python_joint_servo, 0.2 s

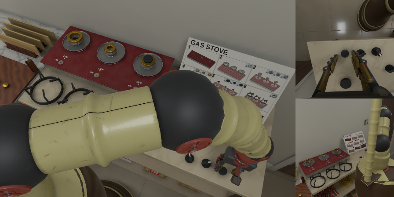R joints 55 43 35 70 0 33 -55, 400 -524 918, 0 1 -100, 1 100 1, 50. Torso joints 421. Base. Camera 111 -328 1790, 46 20 -87, 38 -92 -1
arm.servo_j([0.959, 0.747, 0.606, 1.218, 0.009, 0.572, -0.958])
arm.gripper.move(0.050)
torso.move(0.421)
base.move(0.000, 0.000, 0.000)

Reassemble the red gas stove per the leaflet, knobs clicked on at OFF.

arm.servo_j([0.959, 0.747, 0.606, 1.218, 0.008, 0.572, -0.957])
